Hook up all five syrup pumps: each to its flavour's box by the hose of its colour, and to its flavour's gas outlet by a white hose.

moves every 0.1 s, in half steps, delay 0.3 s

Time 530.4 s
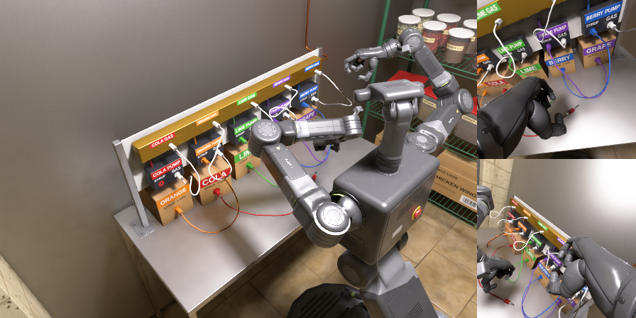C540 R598663551454588488413459529018t517524606i517570607m507543574r490540566l479539559e690688535 L575724523519595525580500440018t517476606i517430608m506456574r490460566l479461560e511670472

L496500498
R498498499 L495512502
L495530502
L502558492
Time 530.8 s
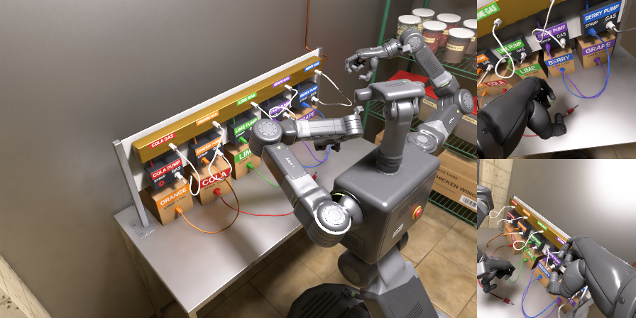C540 R598663551454588488413459529018t517524606i517570607m507543574r490540566l479539559e690688535 L575724524518595524580500440018t517476606i517430608m506456574r490460566l479461560e512670472

Re503500499 L512584481e507576522
L515600479e509618522
L512606481e507642513
L500602496e497640496
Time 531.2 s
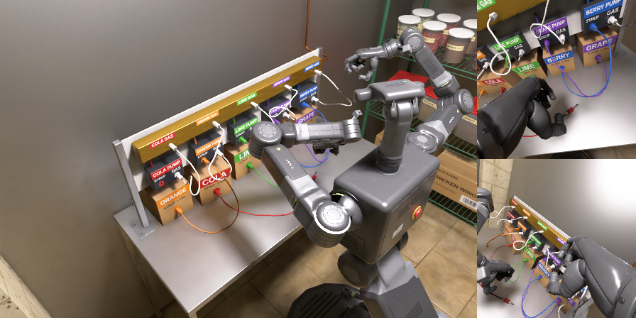C540 R598663551454588488413459529018t517524606i517570607m507543574r490540566l479539559e690688535 L574728524518595524580500440018t517476606i517430608m506456574r490460566l479461560e512674473

L486592509e496626482
L471574526e489604474
L463552537e488578471
L464532540e490556475
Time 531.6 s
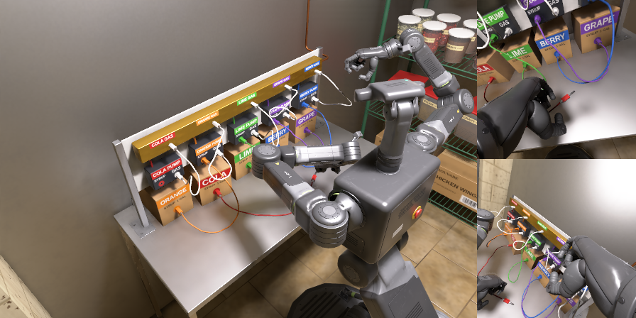C540 R598663551454588488413459529018t517524606i517570607m507543574r490540566l479539559e691688535 L577752521519595524580500439018t517476606i517430608m506456574r490460566l479461560e512700475

L473514531e496538482
L483506516
hold
hold
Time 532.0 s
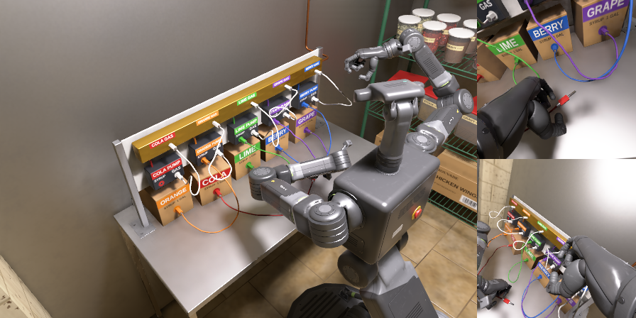C540 R598663551454588488413459529018t517524606i517570607m507543574r490540566l479539559e690688535 L571764528518595524580500440018t517476606i517430608m506456574r490460566l479461560e509718469

hold
hold
L494510504500494500500
L491522509496490503500e516526499
L490530511494488504500e526538498
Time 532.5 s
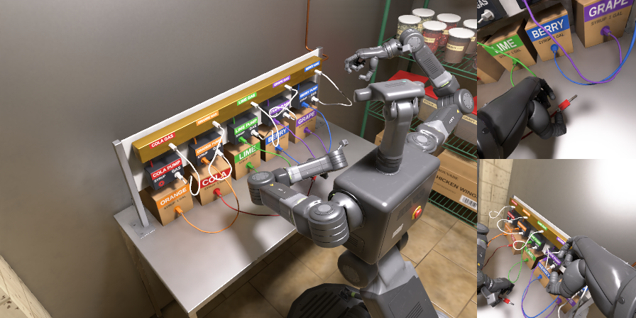C540 R598663551454588488413459529018t517524606i517570607m507543574r490540566l479539559e691688535 L569765530519595524580500440018t517476606i517430608m506456574r490460566l479461560e509721468

L494530508494486504500e529532501
L495534506496488503500
L497538505496492503500
L500534504
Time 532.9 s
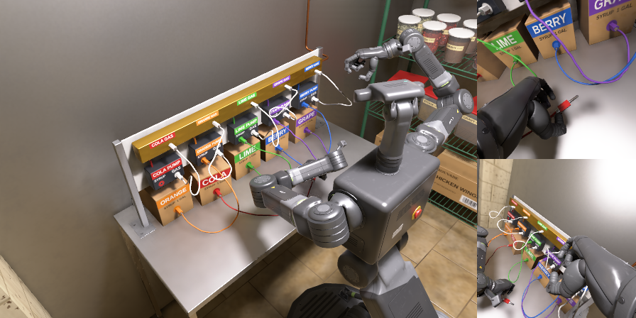C540 R598663551454588488413459529018t517524606i517570607m507543574r490540566l479539559e690688535 L567769532516596523583500444018t517476606i517430608m506456574r490460566l479461560e512725467

L499524502500498500500e513520496
L498514499e510516494
L498504499e505508498
hold
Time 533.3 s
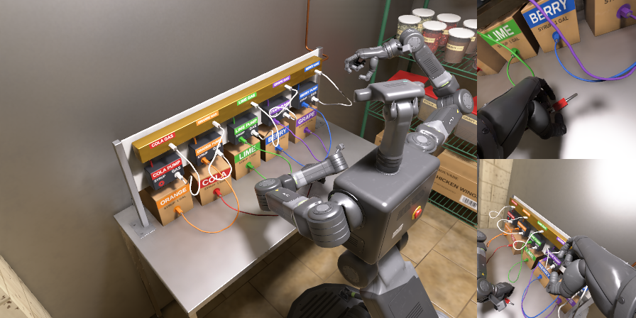C540 R598663551454588488413459529018t517524606i517570607m507543574r490540566l479539559e690688535 L567776533513597521586500450018t517476606i517430608m506456574r490460566l479461560e516729468

hold
hold
hold
Lt500500501
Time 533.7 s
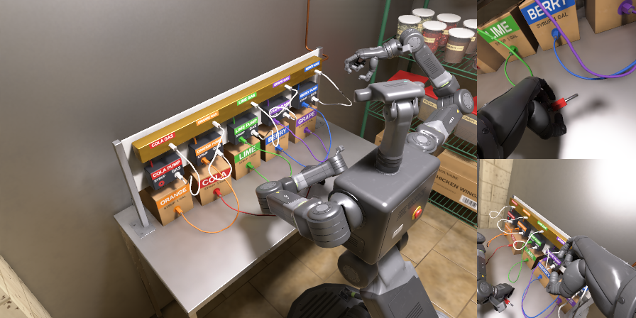C540 R598663551454588488413459529018t517524606i517570607m507543574r490540566l479539559e690688535 L567778533513597522587500450018t517476606i517430607m506456574r490460566l479461560e516731467

hold
hold
hold
hold
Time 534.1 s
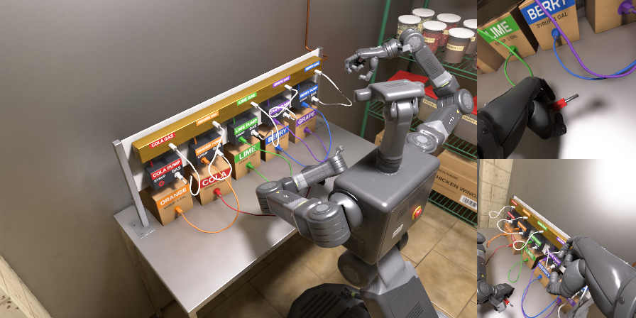C540 R598663551454588488413459529018t517524606i517570607m507543574r490540566l479539559e690688535 L567778533513597522587500450018t517476606i517430607m506456574r490460566l479461560e516731467

Lt501498500i500502500
Lt501495500i501505500
hold
Li500505500
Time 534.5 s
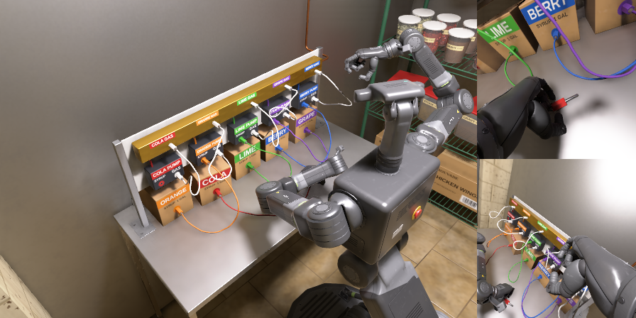C540 R598663551454588488413459529018t517524606i517570607m507543574r490540566l479539559e690688535 L567778533513597522587500450018t517476606i517430607m506456574r490460566l479461560e516731467

Li500505500
Lt500498500i501505500
Lt500498500i501505500
Lt500497500i501505500
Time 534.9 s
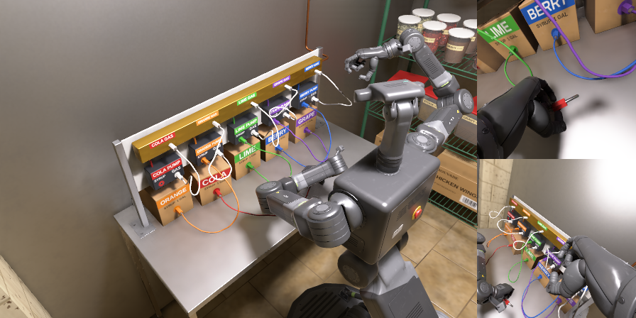C540 R598663551454588488413459529018t517524606i517570607m507543574r490540566l479539559e690688535 L567778533513597522587500450011t518472606i518435608m506456574r490460566l479461560e516731467

Lt500499499i500502499
Lt500493497i501507496m500500497r500500498l500500498
Lt501487494i502511493r500500497
Li502511493m500500497l501500497
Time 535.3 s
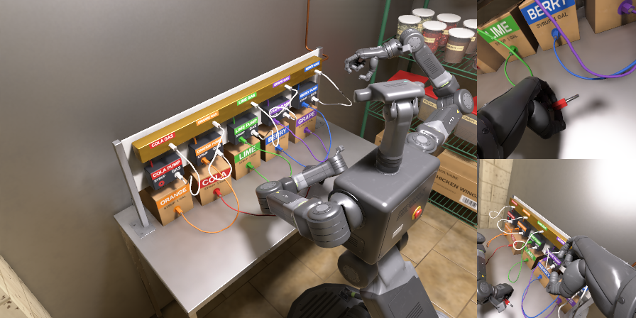C540 R598663551454588488413459529018t517524606i517570607m507543574r490540566l479539559e690688535 L567778533513597522587500450007t518470606i519440608m506456574r490460566l479461560e516731467

Lt500494497i501507496m500500497r500500497
Lt500497499i501505498m500500497r500500497l501499497
Lm500500497r500500497
Lm500500497r500500497l500500498
